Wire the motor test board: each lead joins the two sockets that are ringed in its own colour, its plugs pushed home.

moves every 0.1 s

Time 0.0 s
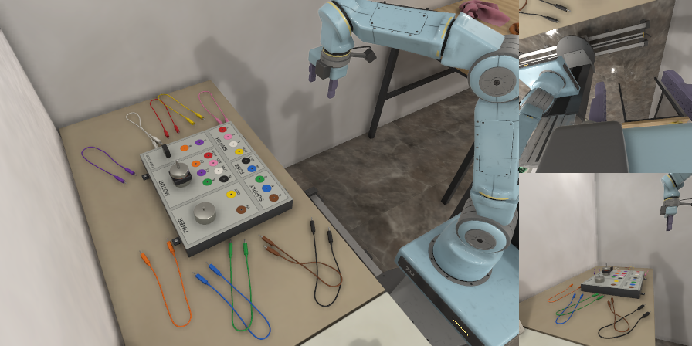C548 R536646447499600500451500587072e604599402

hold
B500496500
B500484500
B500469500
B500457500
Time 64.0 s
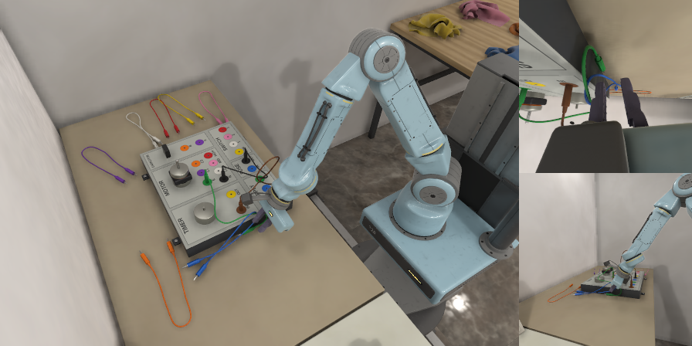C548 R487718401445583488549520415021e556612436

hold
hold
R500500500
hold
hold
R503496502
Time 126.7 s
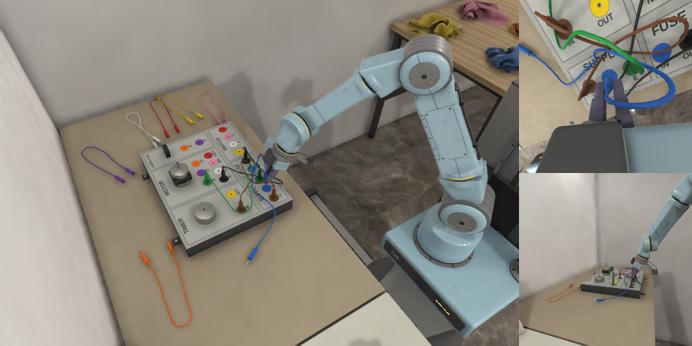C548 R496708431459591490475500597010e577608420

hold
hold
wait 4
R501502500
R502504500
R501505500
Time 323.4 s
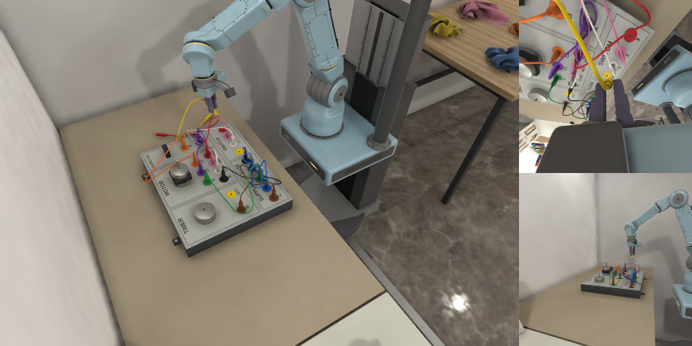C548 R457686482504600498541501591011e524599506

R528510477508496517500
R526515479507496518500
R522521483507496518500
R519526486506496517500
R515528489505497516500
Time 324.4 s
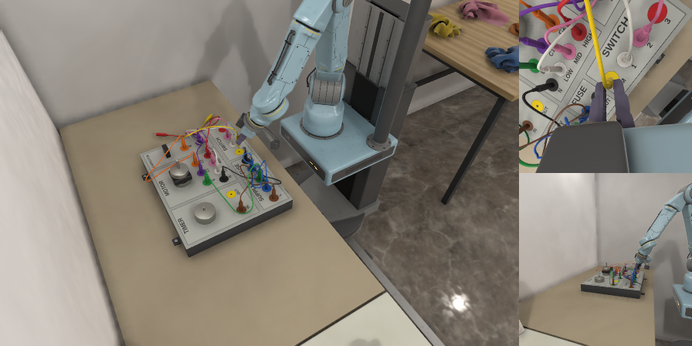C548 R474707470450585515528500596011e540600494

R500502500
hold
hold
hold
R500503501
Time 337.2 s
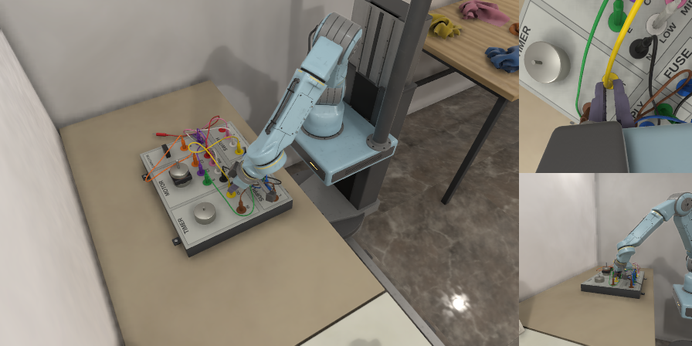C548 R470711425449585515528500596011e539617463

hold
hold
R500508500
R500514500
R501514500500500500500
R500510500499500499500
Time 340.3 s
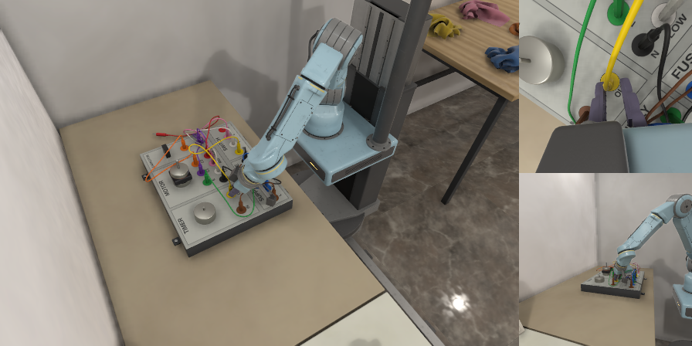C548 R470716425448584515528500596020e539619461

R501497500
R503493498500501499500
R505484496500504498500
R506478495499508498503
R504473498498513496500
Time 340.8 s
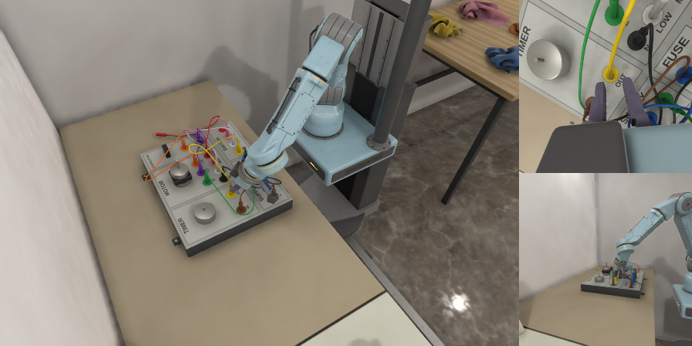C548 R472708424452586519536500593023e540617463

R500471502497516495500
R494473506497517494500
R492474509497518494500
R488479514496518494500
R485484518495518495500
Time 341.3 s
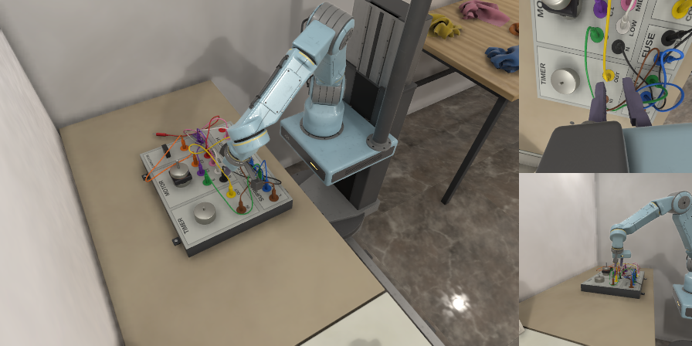C548 R468694429470592525565500576023e535613469

R483488521495518495500
R482491522495518495500
R481493523495518496500
R481495523495518496500
R482496523494518497500
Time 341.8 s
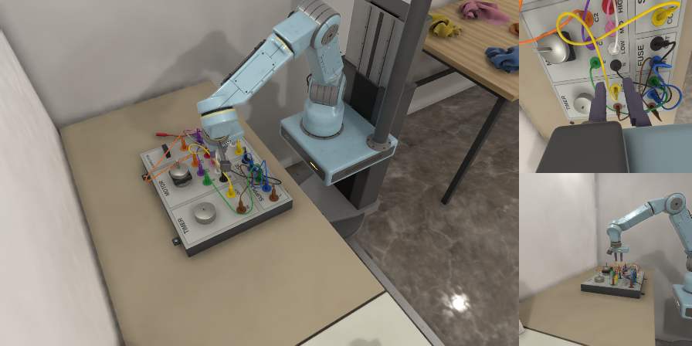C548 R458690441487596523587500550023e527612474

R481497524494518497500
R481498524494517497500
R481499524493518498500
R482499524493518498500
R482498524494517499500
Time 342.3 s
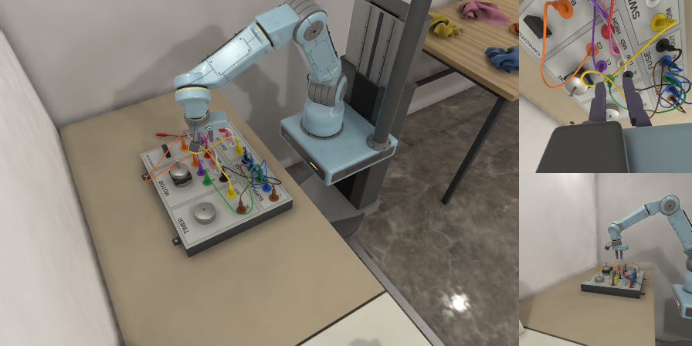C548 R448689454498599514598500518023e519611479

R481499524494517499500
R482499524493518499500
R482500524493518500500
R482500524493518501500
R482500524493518501500
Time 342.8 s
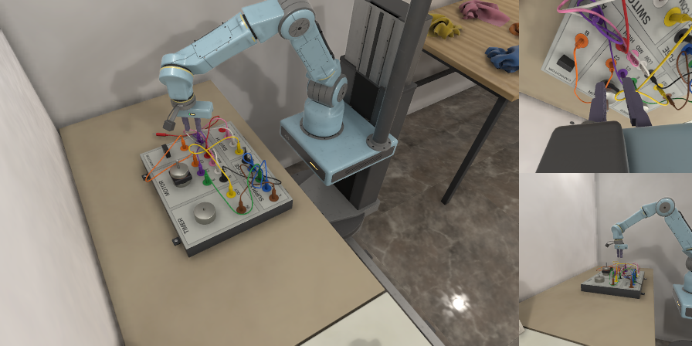C548 R438689467500600501599500484023e513611485

R483501523493517501500
R490501514496510501500
hold
hold
hold
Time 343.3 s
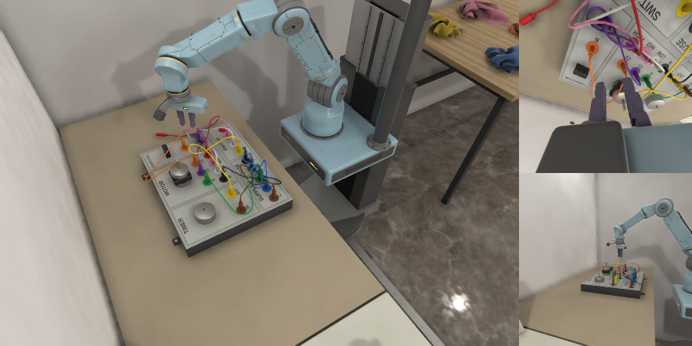C548 R434689472499600496596500472023e510611487

R492500510497507501500
R485501520495515502500
R482502525494518503500
R483503523494518503500
R482503524494518504500
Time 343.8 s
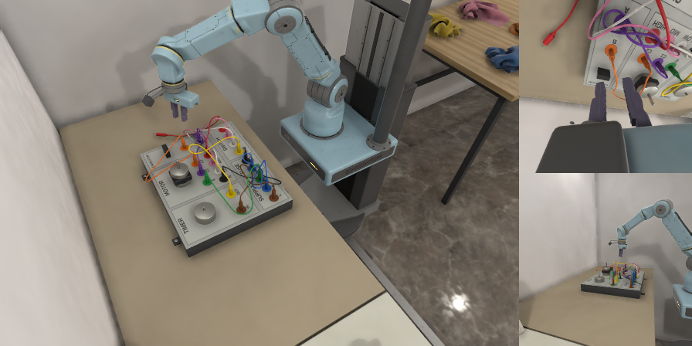C548 R426690482493599488585499447023e507611490

R482504524494518504500
R483504524494518505500
R483505524495518505500
R483507523496518505500
R484509522496518505500
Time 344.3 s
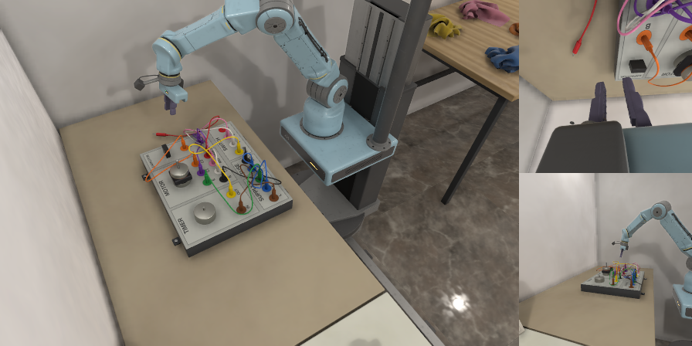C548 R416693495479596483562499421023e502613493

R485510521496517506500
R485513521496518506500
R486517518497518506500
R489520516498518507500
R492523513498517507500
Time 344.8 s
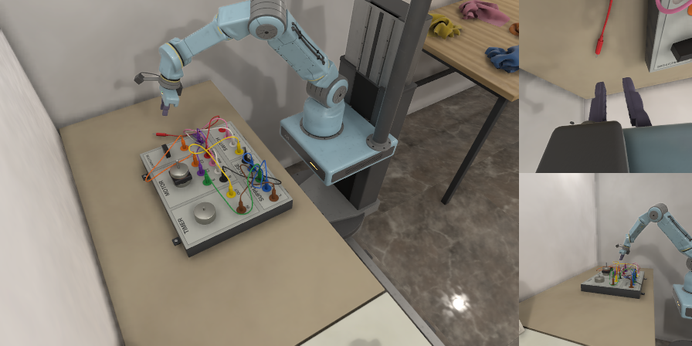C548 R409702505463592487532499405023e497616493

R495526508498517507500
R496528506499518507500
R497527505499518507500
R497528505500518507500
R498528505500517507500
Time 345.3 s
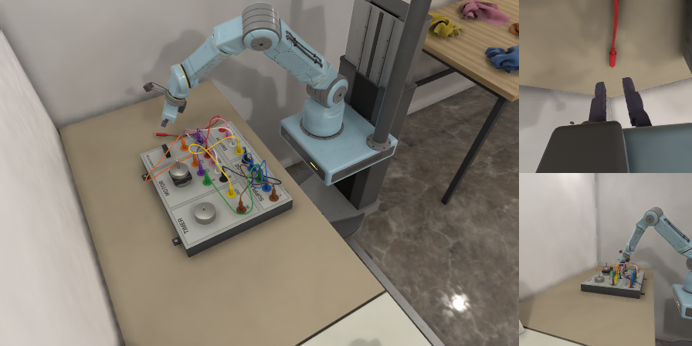C548 R407717508449586500499499400023e493621488

R500522502500514505500
R501515502501510504500
R500508499501505502500
R500504500
hold
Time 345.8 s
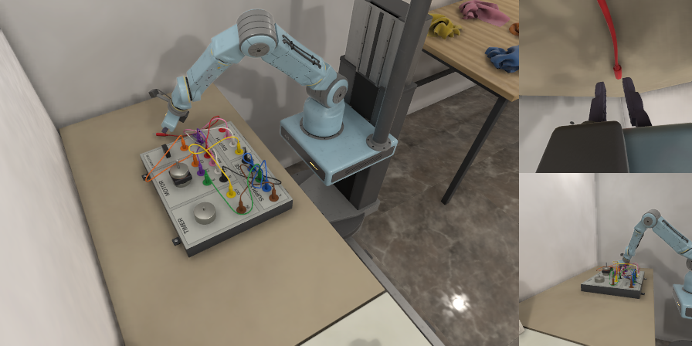C548 R407723509446584507486499401023e491624486

hold
hold
R495501496
R491504493499500500500
R492510493
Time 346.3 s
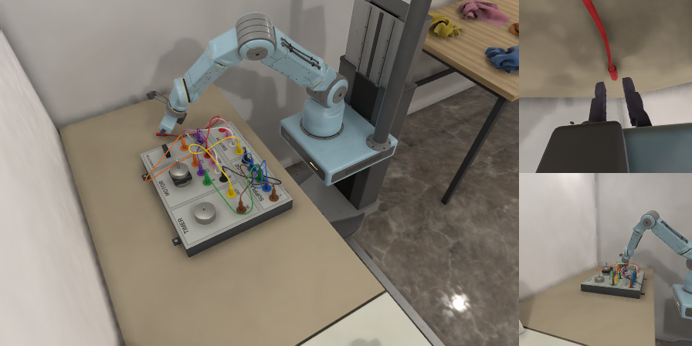C548 R404724507446584506486498401023e489626484

R495513497
R497511499
R498508500
hold
hold
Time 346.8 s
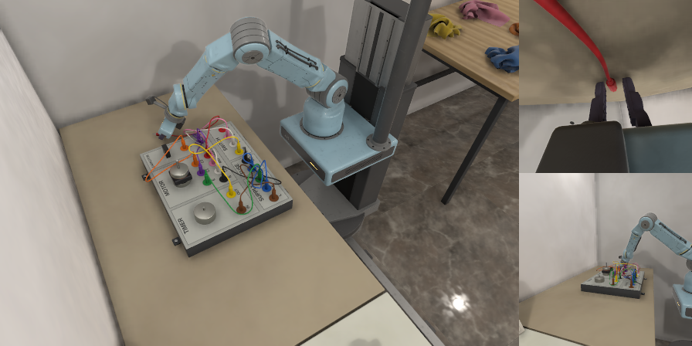C548 R403729506446584506486498401023e486629485

hold
R500500500500500500477
hold
hold
hold
hold
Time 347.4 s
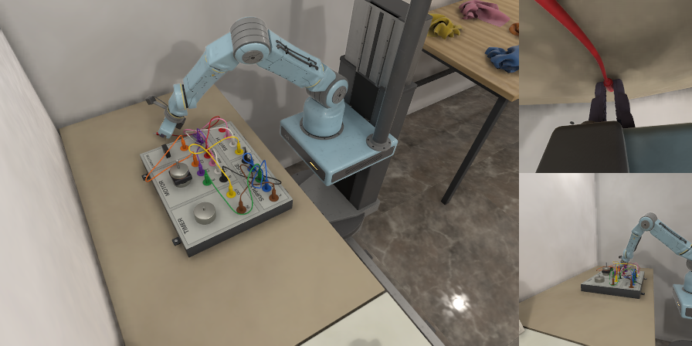C548 R403729506446584506486498401011e486629485

hold
hold
hold
R501496500
R501491500
R502485499499502499500
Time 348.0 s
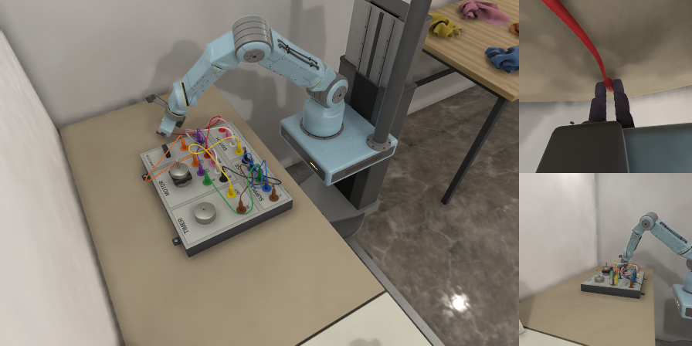C548 R404726506446584506486498401010e487628484

R502481498499503497500
R503479498499504495500
R504474497498508492500
R505470497498511489500
R506467496497512487500
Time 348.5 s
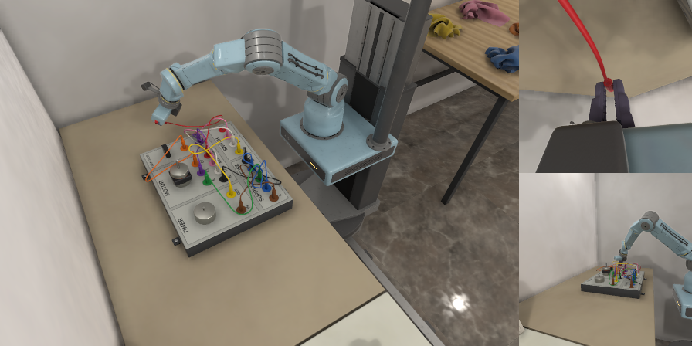C548 R406712505460591510472498404011e494630473

R507466496496513487500
R508466497495513487500e499504496
R508467497494513487500e495507497
R510470496494512487500e494507497
R514471495493512487500e494506499
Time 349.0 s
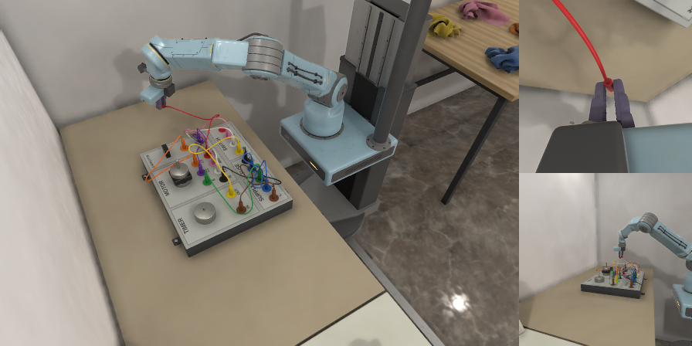C548 R411694503485599507450498414011e494633470

R518475495492513488500e496505499
R521479495491513488500e497503500
R524483495491512488500e500498502
R525488495491512489500e501497502
R526490495490512490500e502499500
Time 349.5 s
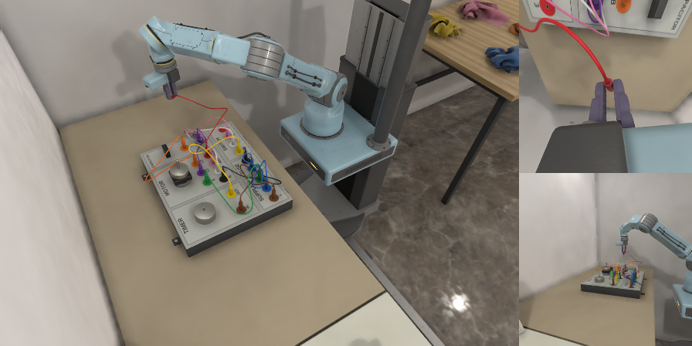C548 R424683500506599492430498428011e494633469

R527493495489512490500e503496501
R527496496488512490500e505492503
R527498497488512491500e505494502
R527499497488512492500e507493502
R527500496488512492500
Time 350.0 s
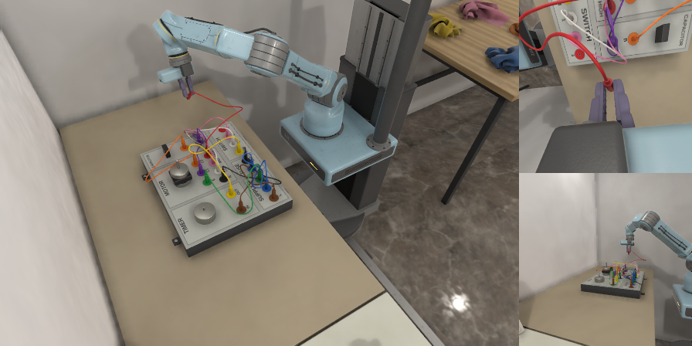C548 R438681498518593468415498447011e497631470

R528501497488513492500
R527503498488513493500
R527506498487512494500
R525510499487512495500
R522515499487512496500
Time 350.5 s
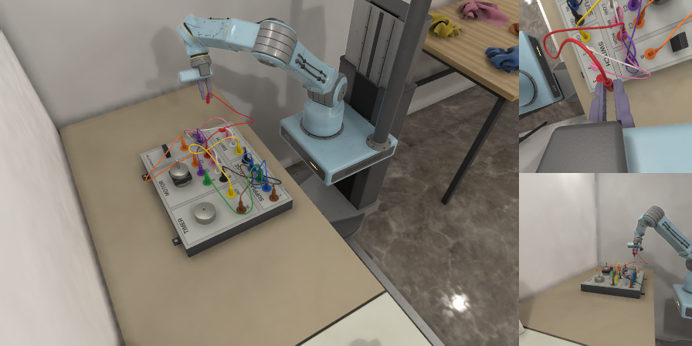C548 R452685497517580443405498469010e502625472

R519519500487513496500
R515524501486513497500
R512526501486512497500
R509528502486512498500
R506528502487512499500
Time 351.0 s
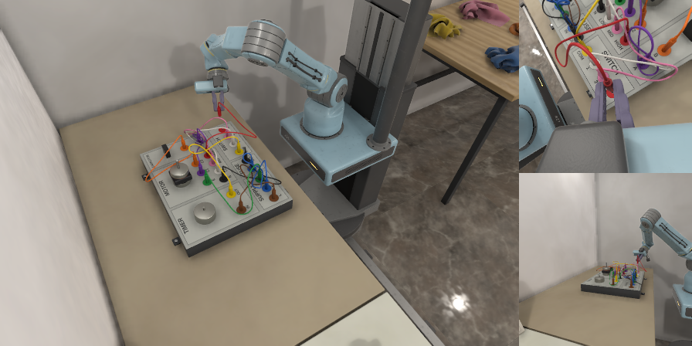C548 R459699498505561421400498492010e495627477

R504524502490510499500
R502517502492508499500e484504514
R500509502e491500511
R499504501
R500502499
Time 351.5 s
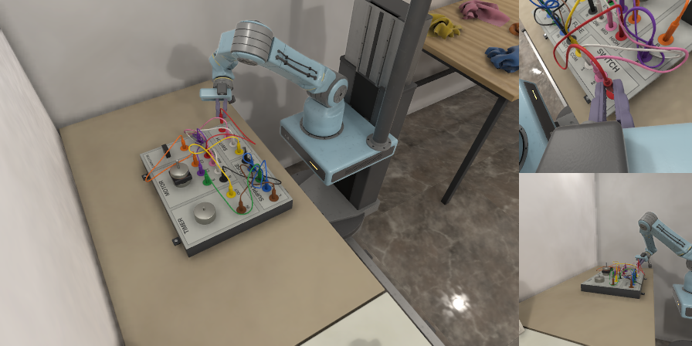C548 R460705499498554416400499502010e487629482

hold
hold
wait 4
R500505501499500500500
R500510501498500501500
R499510500
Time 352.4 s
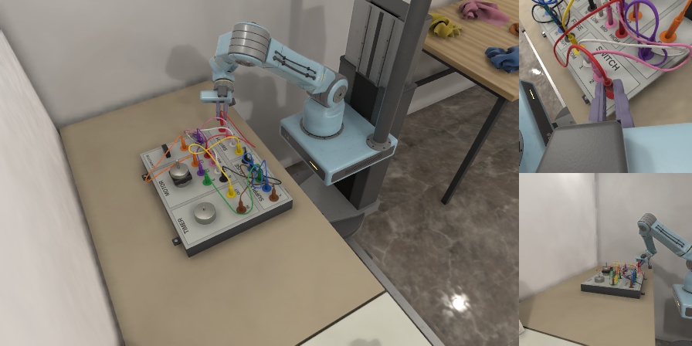C548 R460708499498552415400498502010e485631483

R500507500
R500506500
R500506500
R500504500
hold
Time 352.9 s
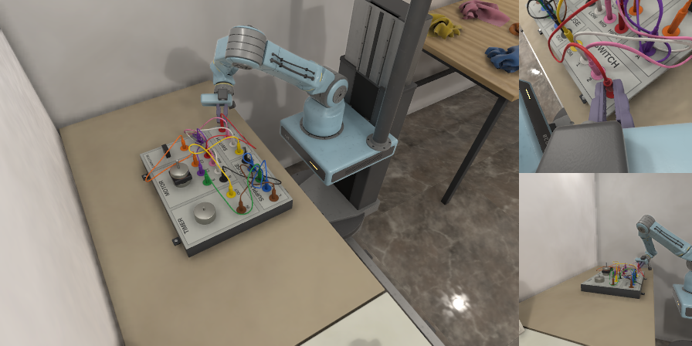C548 R460711499498552415400498502010e483633483

hold
hold
R500510500501500499500
R499518500
R499517500502500499500
R500516500
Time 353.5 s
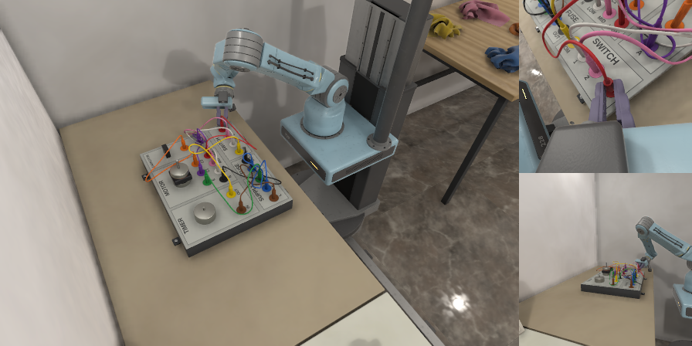C548 R460714499498552414400498502012e480635483

hold
hold
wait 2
R499506499502500499500
R499503499501500500500
R499503499500500500500
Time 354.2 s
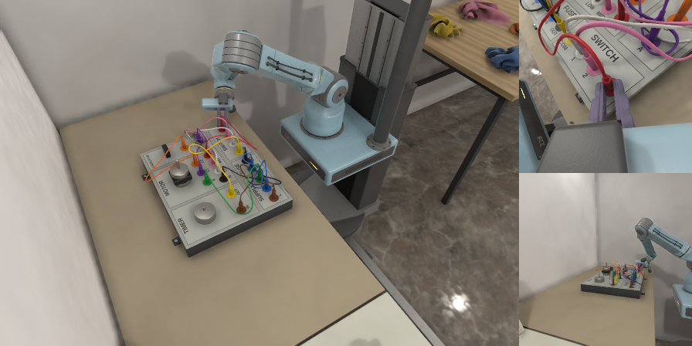C548 R460715499498552415400498502011e480637483

R499503499500500500510
R499503499501500500509
hold
hold
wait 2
R500497503
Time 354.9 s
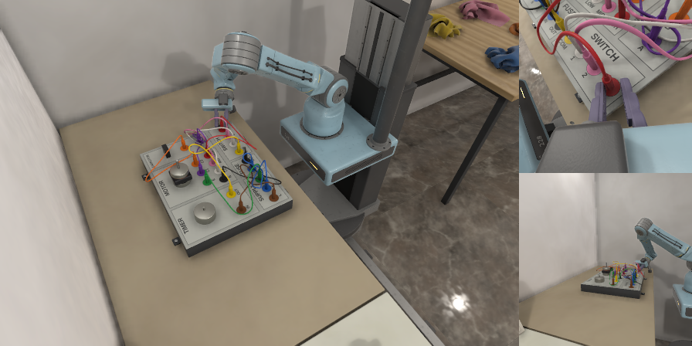C548 R460716499498552415400499501020e479637483

R501492507
R503483513
R504475517
R503468516503500500500
R502466510508500500500
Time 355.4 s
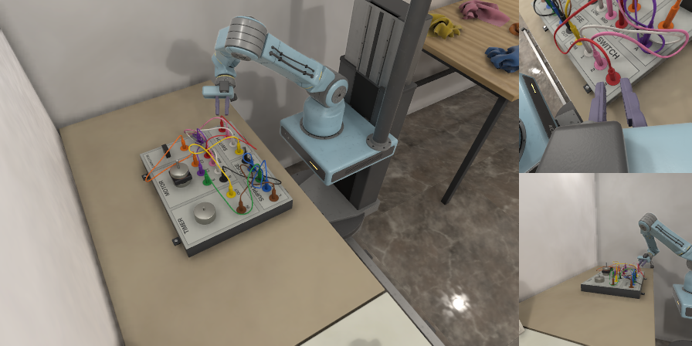C548 R461705506498554416400498502020e485628488

R502465506512499500500
R502463506516498499500
R501465509517498499500
R500467514517498500500
R500471521517499500500e513501486
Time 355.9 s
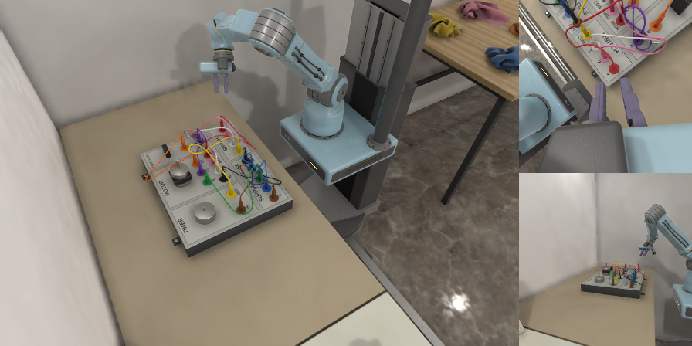C548 R462686511500575434400499499020e501620478

R500474525517499500540e505505488
R500478528517498500540e499506492
R501481531517498500540e492510493
R500484529517498500540e490512492
R500487525517498500530
